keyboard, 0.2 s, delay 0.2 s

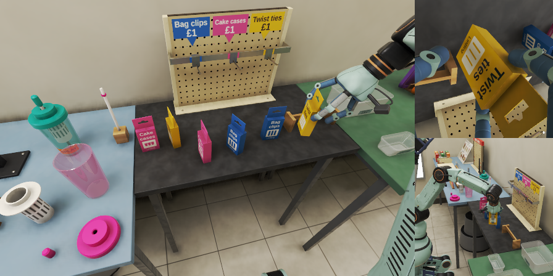R 321 364 457, -49 87 6, -86 -50 11, 68, tips 0 -49 146, 34 18 147, -35 18 147. Base. Camera 517, 0 72 69, 100 0 0

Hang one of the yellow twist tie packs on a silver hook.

> a10 r17 w9 e6 x15
